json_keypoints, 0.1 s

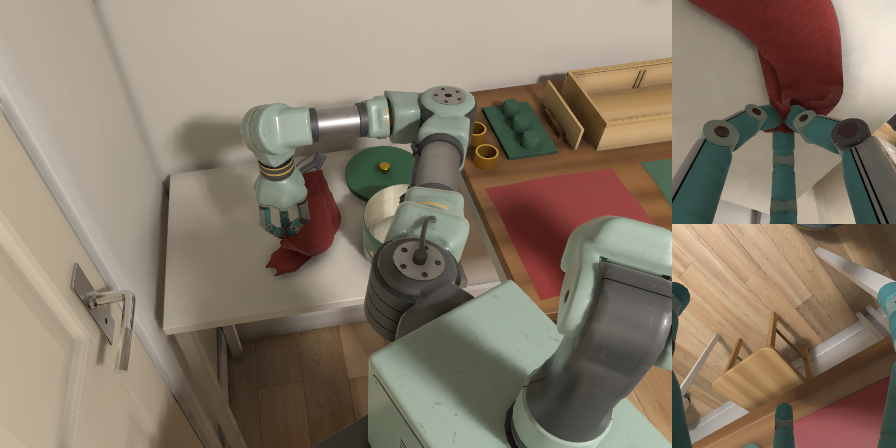R 379 59 154, 0 0 -100, 0 100 0, 142, tips 0 -82 147, 71 41 147, -71 41 147. L 41 599 71, 0 0 -100, 66 -75 0, 3, tips 0 8 148, 8 -6 148, -9 -5 146. Base. Camera -197 -73 884, 30 58 -75, 87 -50 -4
{"right": {"points": [378.9, 59.1, 274.0, 378.6, -22.2, 154.1, 378.7, 139.9, 153.8], "thumb": [0.0, -81.8, 146.7], "index": [70.7, 40.8, 146.7], "middle": [-70.7, 40.8, 146.7]}, "left": {"points": [41.2, 599.6, 191.3, 48.2, 590.8, 71.3, 33.2, 608.0, 71.3], "thumb": [0.0, 8.5, 147.8], "index": [7.9, -5.5, 148.5], "middle": [-8.5, -5.4, 146.4]}, "base": [0.0, 0.0, 0.000]}

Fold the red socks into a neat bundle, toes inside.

{"right": {"points": [378.7, 58.9, 274.1, 378.5, -22.3, 154.1, 378.6, 139.8, 154.0]}, "left": {"points": [66.4, 621.8, 225.8, 77.6, 610.7, 105.8, 55.8, 632.9, 105.7], "thumb": [0.0, -10.1, 137.1], "index": [-15.8, 9.2, 131.7], "middle": [10.9, 5.8, 133.4]}, "base": [0.1, -0.1, 0.000]}
